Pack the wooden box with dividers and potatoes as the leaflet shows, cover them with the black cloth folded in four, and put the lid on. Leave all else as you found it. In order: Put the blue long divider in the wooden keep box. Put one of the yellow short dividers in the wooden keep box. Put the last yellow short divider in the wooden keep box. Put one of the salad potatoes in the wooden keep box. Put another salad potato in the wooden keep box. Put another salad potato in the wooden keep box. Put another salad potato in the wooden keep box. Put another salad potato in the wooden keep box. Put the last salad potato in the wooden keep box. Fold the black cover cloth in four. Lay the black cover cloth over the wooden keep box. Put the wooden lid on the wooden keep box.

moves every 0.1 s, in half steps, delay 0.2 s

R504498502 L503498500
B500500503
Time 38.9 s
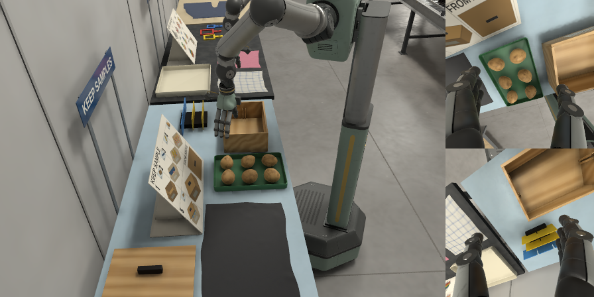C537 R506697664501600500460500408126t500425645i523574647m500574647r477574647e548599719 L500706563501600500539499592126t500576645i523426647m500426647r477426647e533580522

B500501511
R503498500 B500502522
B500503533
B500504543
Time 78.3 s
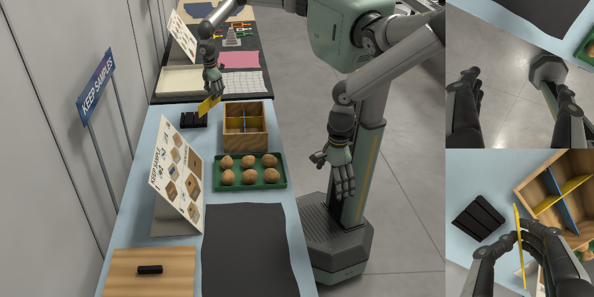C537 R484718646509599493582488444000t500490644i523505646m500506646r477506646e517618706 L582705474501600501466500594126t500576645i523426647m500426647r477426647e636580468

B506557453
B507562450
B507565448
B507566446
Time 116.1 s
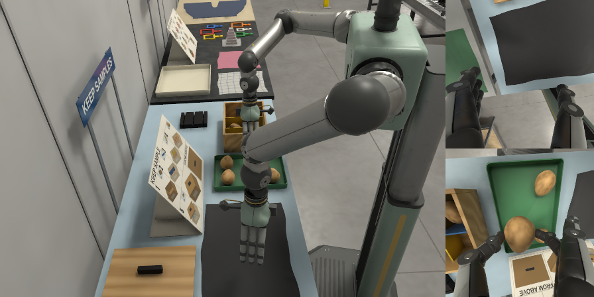C537 R522723567501599484496484401047t500467644i523584643m500532646r477579645e565627633 L518706419501600500522499598126t500576645i523426647m500426647r477426647e558580384

R510488594499534498500
R508496596499534498500e560492533
R511502596497534500500e556492528
R512506597497534500500e556494526
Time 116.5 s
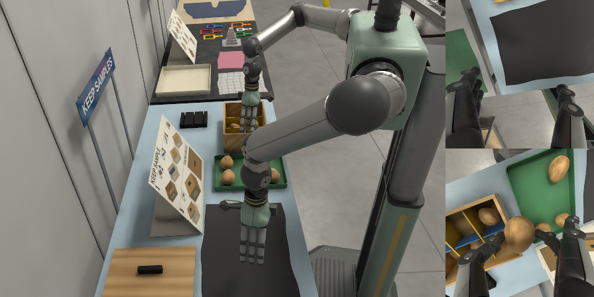C537 R524719587497598483470483406047t500467644i523584643m500532646r477579645e580624644 L518706419501600500522499598126t500576645i523426647m500426647r477426647e558580384

R511508596497534500500
R510508597497534500500
R510508589498530501500
R509506572498524501500
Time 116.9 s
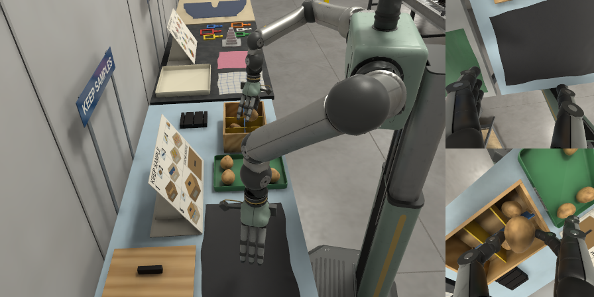C537 R525720609493598482447481417047t500467644i523584643m500532646r477579645e593623650 L518706419501600500522499598126t500576645i523426647m500426647r477426647e558580384

R506504547500518500500
R504500520
hold
hold
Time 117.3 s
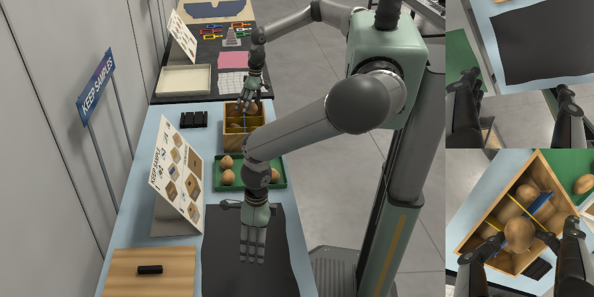C537 R526722625490598483432480429047t500467644i523584643m500532646r477579645e601624652 L519706420501600500522499598126t500576645i523426647m500426647r477426647e558580384

hold
hold
hold
hold
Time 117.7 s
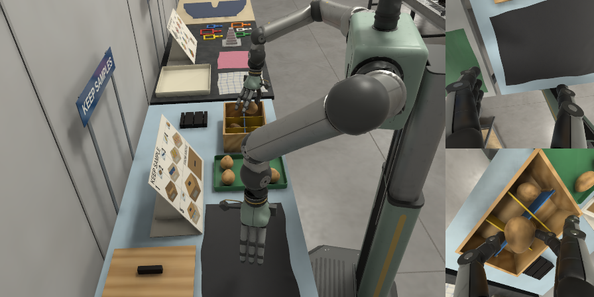C537 R527722625490598483432481429047t500467644i523584643m500532646r477579645e601624652 L518706419501600500522499598126t500576645i523426647m500426647r477426647e558580384

R500498497
R502498496
hold
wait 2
R503520497
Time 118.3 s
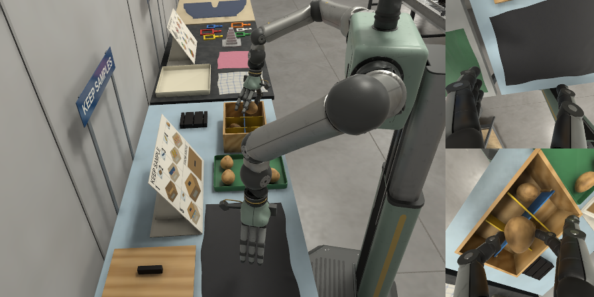C537 R526722625490598483432481429047t500467644i523584643m500532646r477579645e601624652 L518706419501600500522499598126t500576645i523426647m500426647r477426647e558580384

R503544495500502500500
R503560495
R503564497
R502556499e479520491
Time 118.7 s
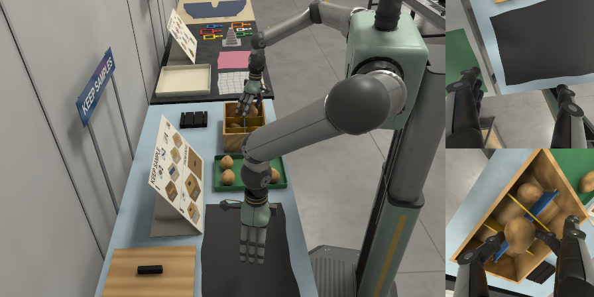C537 R527731624490598483431481430047t500467644i523584643m500532646r477579645e599627651 L518706419501600500522499598126t500576645i523426647m500426647r477426647e558580384

R502548499e482516492
R502538499e486514493
R503532500
R502518499
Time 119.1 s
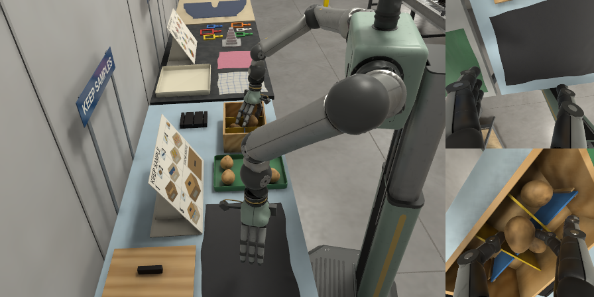C537 R527741624490598483431481430047t500467644i523584643m500532646r477579645e597630650 L518706419501600500522499598126t500576645i523426647m500426647r477426647e558580384

R500504500t500524493i500504498m500463486r500499500
Rt500508498i500501499m500486497r500499500
Rt500499500i500499500m500500501r500501500
Ri500499501m500501500r500501500
